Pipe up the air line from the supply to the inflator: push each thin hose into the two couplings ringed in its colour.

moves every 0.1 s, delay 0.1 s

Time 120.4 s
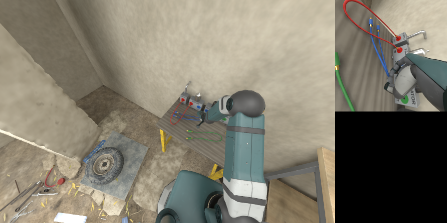C552 R572691378533594507471503596000t518536607i520552608m507544565e561563304

R500457494497500501500
R500458494497500500500
R500458494497500500500
R499458493497500501500
R499458493497500501500
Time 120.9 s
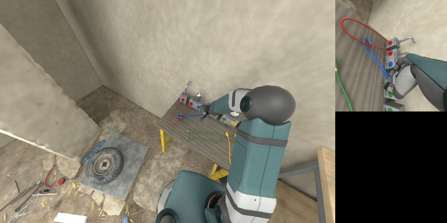C552 R572669375532595503471507595000t518536607i520552608m507544565e559549290

R500458493497500501500
R500457493496500500500
R500457493497500500500t500504498i500495497m500501499
R499457494497500501500t501505498
R500458495497501501500t501506497i501494496m500501498
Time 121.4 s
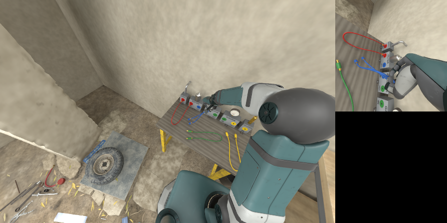C552 R572646371531595498471512595000t517537606i519552608m507545565e557539276

R500458496t501505498i501494497
R500458496498500500500t501503499i501496498
R500457496498500500500t501504498i501495497
R500458497498500500500t501505497i501494496
R500464497498500500500t501506497
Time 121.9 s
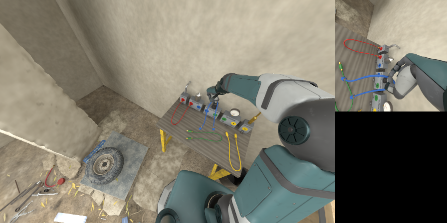C552 R572624368531595495471515595000t517537606i519552609m507545563e556534264

R500473497t501507497i502493496
R500485499t501508496i502492495
hold
hold
Rm500500499
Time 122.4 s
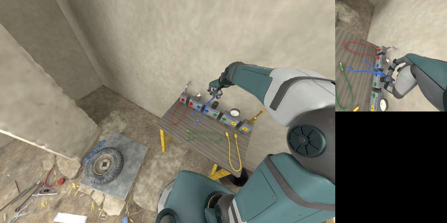C552 R571616368531595493471516594000t519537607i523551609m507545563e555533262

hold
hold
hold
hold
hold
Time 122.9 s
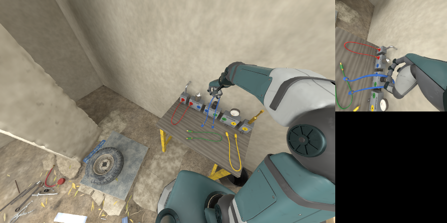C552 R572616368531595493471516594000t519537607i523551609m507545562e555533262

hold
hold
hold
hold
hold
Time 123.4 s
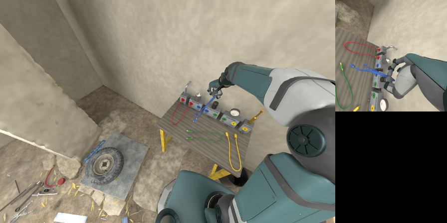C552 R572616368531595493471516594000t519537607i523551609m507545562e555533262

hold
hold
hold
hold
hold
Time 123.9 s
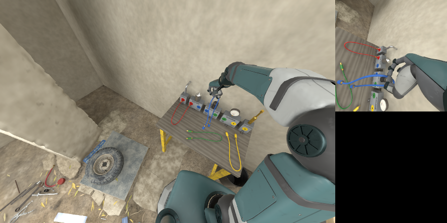C552 R572616368531595493471516594000t519537607i523551609m507545562e555533262

hold
hold
hold
hold
hold
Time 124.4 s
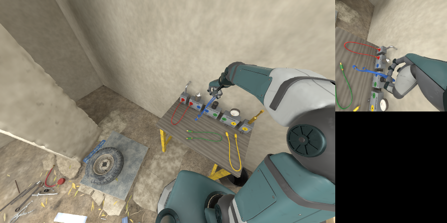C552 R572616368531595493471516594000t519537607i523551609m507545562e555533262

hold
hold
hold
hold
hold
